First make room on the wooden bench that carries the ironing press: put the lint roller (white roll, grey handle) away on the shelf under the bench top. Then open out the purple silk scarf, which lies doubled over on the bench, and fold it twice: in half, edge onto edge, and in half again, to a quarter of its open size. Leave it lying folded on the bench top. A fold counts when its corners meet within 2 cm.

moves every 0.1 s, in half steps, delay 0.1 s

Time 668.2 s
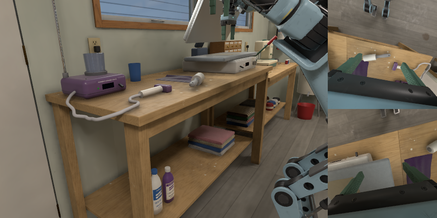C516 R591500582501600500437500422110e666461586 L556476487500600500437500422110e534449418

hold
L498508503501496498500
L492518509501488496496
L484530516502478494500
L481540521503472492497
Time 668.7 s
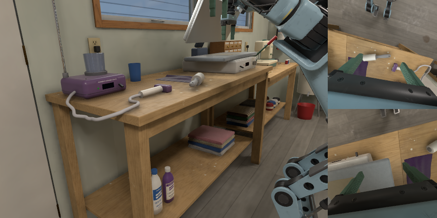C516 R591500582501600500437500422110e666461586 L555478488502600500442501419106e533450418

L480546525504468491500
L478548526502466489500
L478548526504464491500e489520498
L478548526505464489495e491518496
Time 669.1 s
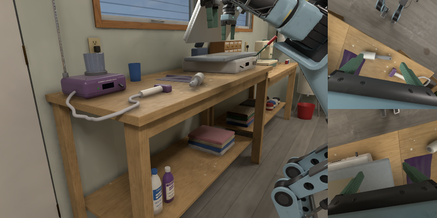C516 R591500582501600500437500422110e666461586 L550490495509599504467507406103e530455419

L479546524505466489500
L482544524504466491500
L483544522504466491500
L484540520504466491495
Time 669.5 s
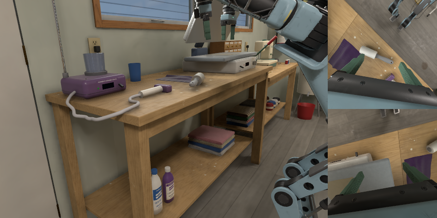C516 R591500582501600500437500422110e666461586 L546498499515598510490511401098e528459418

L486538517503466488500
L488536518503466488500
L489536517504466491500
L490534515504464491496e495510489
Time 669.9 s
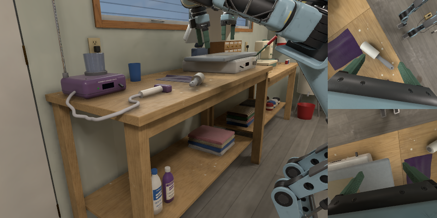C516 R591500582501600500437500422110e666461586 L543506503520597516517513402093e526464418

L490532515504464491500
L491530513505466489500
L494530513505466489500
L492528512504466491497
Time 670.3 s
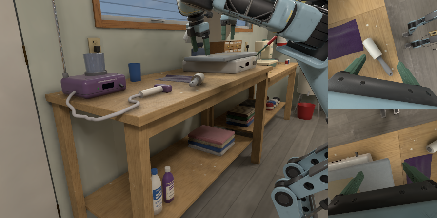C516 R591500582501600500437500422110e666461586 L541513506522594525543514411089e525467416

L493528510504466491500
L495528511503466488500
L496526509503466488500e498506492
L496526509504466491496
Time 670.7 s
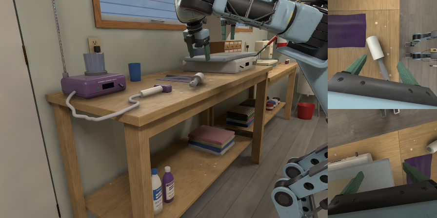C516 R591500582501600500437500422110e666461586 L540520509522592533568510428086e523470413

L496524509504466491500
L494526508504466491500
L494526508504466491500
L494526508502466489497
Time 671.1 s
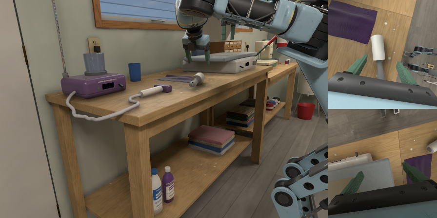C516 R591500582501600500437500422110e666461586 L539525511519590540583507445082e523471411

L494524508503466488500
L494522508504468491500
L496518507503474492500e501496498
L497512505503482495500
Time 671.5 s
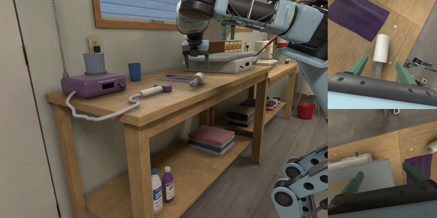C516 R591500582501600500437500422110e666461586 L538530513515587547594501467079e523473410

L498508503501490498500
hold
hold
L501502503
L501520513500502500500
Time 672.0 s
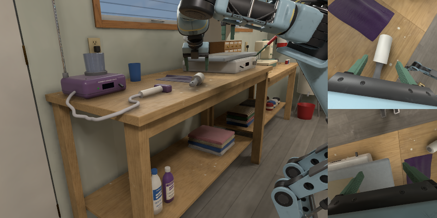C516 R591500582501600500437500422110e666461586 L537532513513587548596500474079e523472410

L502542523501504498500
L504562529500504500500
L506568531
L508560524
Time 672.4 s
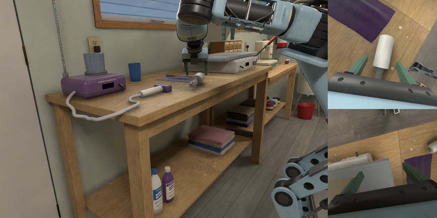C516 R591500582501600500437500422110e666461586 L538542519514587548596500471079e522478418

L505546518e499514526
L502526508
hold
hold
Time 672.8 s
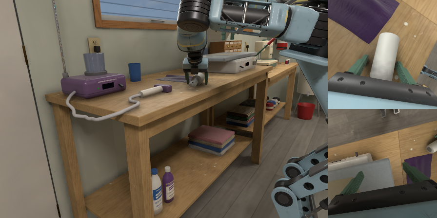C516 R591500582501600500437500422110e666461586 L539550522514587548596500471079e521480421

L500502500500500500460
L500502500500500500460
L499502502500500500460
L497502501500500500460
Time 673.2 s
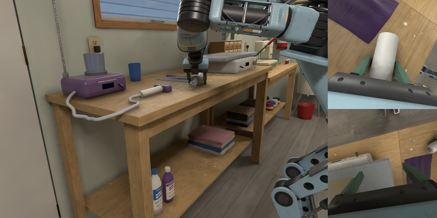C516 R591500582501600500437500422110e666461586 L539550522515587548596500471051e521480421

L499502502500500500490
L500502500500500500490
L500502500500500500490
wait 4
R500496500 L500474500
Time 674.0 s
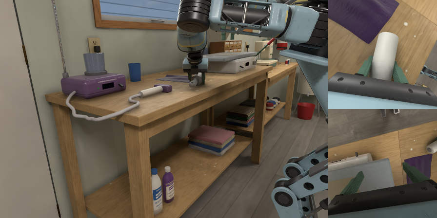C516 R591500582501600500437500422110e666461586 L539550522515587548596500471051e521480421

R500492500 L503444499
R500486500 L521420497498504503500
R501480498 L546418490494508506500
R503474499 L573438482489512505500e516446508
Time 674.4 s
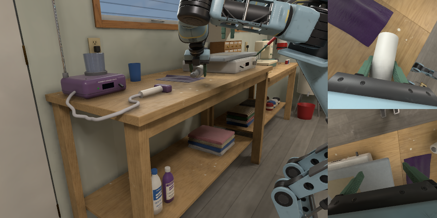C516 R591498582501600500437500422110e666460586 L542538521514587546595501470051e522476420

R502468501 L594466475485516504500e519448522
R500464500 L607488474484518506500
R500460500 L609500475486518507500
R500456500 L608518479491516503500
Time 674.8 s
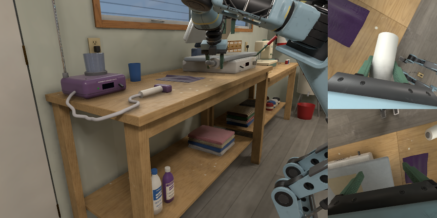C516 R591490582501600500437500422110e665457584 L565532515514593534590502457051e527463427

R500452500 L607532485494514501500e519484554
R500452500 L602546489499512497500e520492559
R500450500 L594556496503508495500
R500448500 L588568502507504493500
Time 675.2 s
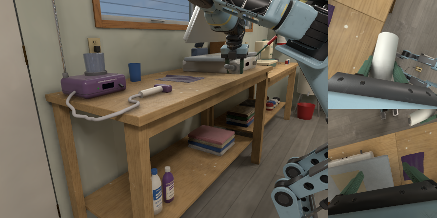C516 R592481582501600500437500422110e663454582 L585539513517593531587501450051e530461436

R500448500 L582576504512504493500
R498448499 L574582504513502492500
R500448500e488472475 L568588503514500490500
R500450500e490464469 L549596495516496491500
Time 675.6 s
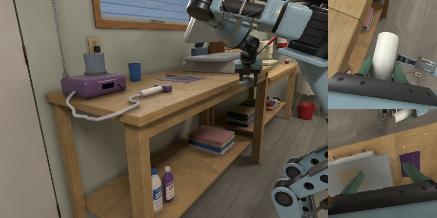C516 R591468582501600500437500422110e659447576 L604559514523589539586500449051e533475454

R500452500e493458464 L529600489517492492500
R499454497e492458461 L497600479516488491500
R499458497e492462461 L470596470514484493500e468638425
R500464500e492470466 L445586463511482495500e469636385
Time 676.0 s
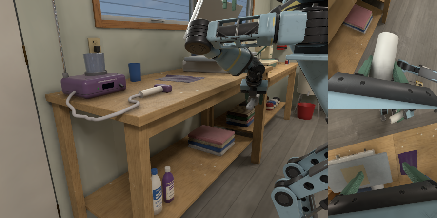C516 R591458582501600499437500422110e658439568 L605580510525582552590500456051e528504448

R499478502502500501500e495482479 L436572462507482497500e480616368
L455544474504488501500e492566412
R500500500 L482516490e500522468
hold
